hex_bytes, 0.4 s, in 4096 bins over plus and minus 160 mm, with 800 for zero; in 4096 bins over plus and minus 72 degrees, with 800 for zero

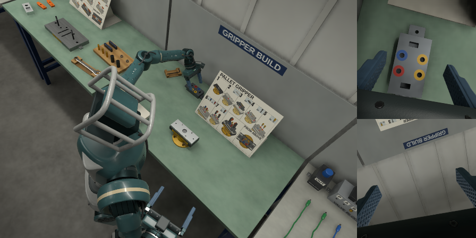R 88 830 254, 51 7 86, -86 -8 51, 110. L 245 1184 1093, 37 85 -36, -69 0 -72, 84. Base. Camera 1253, 9 82 57, 99 -11 0

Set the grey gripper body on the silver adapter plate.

80080080080080080000078D7E58D88008008003BB800800800
